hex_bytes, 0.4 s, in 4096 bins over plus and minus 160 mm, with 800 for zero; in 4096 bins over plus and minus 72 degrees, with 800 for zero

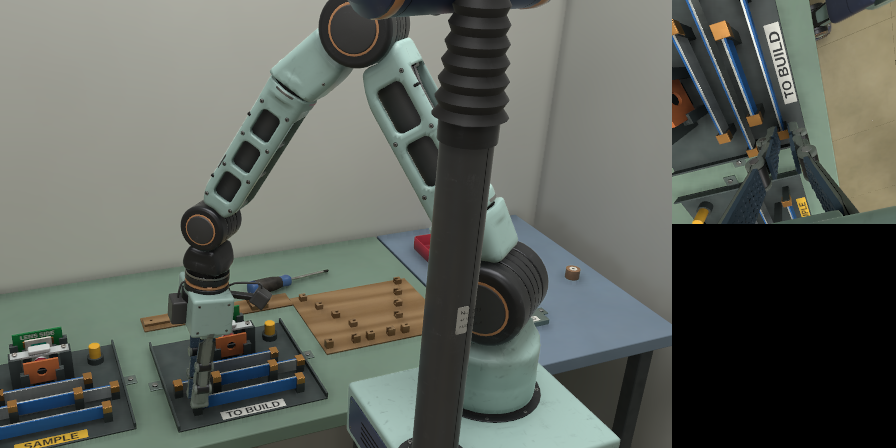R -187 757 1000, -10 99 -4, 38 0 -93, 14. Base. Camera 803, 1 43 90, 100 -3 0

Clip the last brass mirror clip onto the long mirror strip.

8067FE85C800800800FFF800800800
